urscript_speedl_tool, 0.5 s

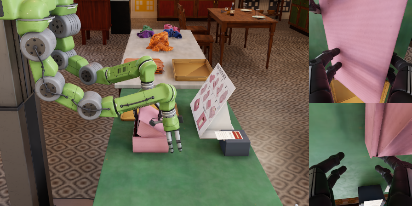R 97 740 1300, 21 98 7, 0 -8 100, 70, tips 18 -43 147, 18 43 147, -18 43 147, -18 -43 146. L -25 684 1456, 3 100 0, -100 3 -1, 92, tips 19 55 147, 18 -53 147, -18 -53 147, -18 55 146. Base. Camera 797, 0 39 92, 100 -1 0

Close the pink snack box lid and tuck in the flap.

speedl(in_tool([0.000, 0.000, 0.000, 0.00, 0.00, 0.00]), a=5) # right
rq_move(113) # right
set_thumb([0.000, 0.000, 0.000]) # right
set_index([0.000, 0.000, 0.000]) # right
set_middle([0.000, 0.000, 0.000]) # right
set_ring([0.000, 0.000, 0.000]) # right
speedl(in_tool([0.000, 0.021, 0.049, 0.00, 0.00, 0.00]), a=5) # left
rq_move(95) # left
set_thumb([-0.001, -0.004, -0.001]) # left
set_index([0.000, 0.000, 0.000]) # left
set_middle([0.000, 0.000, 0.000]) # left
set_ring([0.000, -0.002, -0.001]) # left
set_base([0.000, 0.000, 0.000])
